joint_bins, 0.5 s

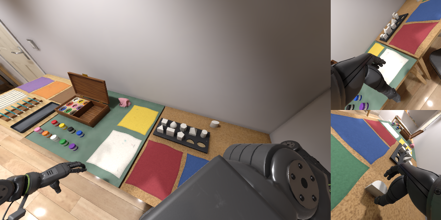R joints -59 31 54 78 104 -76 -108, 49 -559 842, 0 0 -100, 80 60 0, 58, tips 13 4 105, 20 74 105, 5 74 105, -8 34 56, -18 33 50. L joints 16 57 -26 114 81 -67 -39, 421 221 963, 0 0 -100, -34 94 0, 81, tips 13 10 103, 18 -89 104, 3 -90 105, -11 -90 102, -24 -88 86. Torso joints 824. Base. Camera 117 -45 1495, 58 -38 -72, -55 -84 0

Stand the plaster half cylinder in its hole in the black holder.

137 128 121 117 125 130 121 109 128 134 128 128 123 128 128 125 128 128 128 127 128 128 128 128 128 128 128 128 128 128 255 128 128 128 128 128 128 128 128 128 128 128 128 128 128 128 128 128 128 128
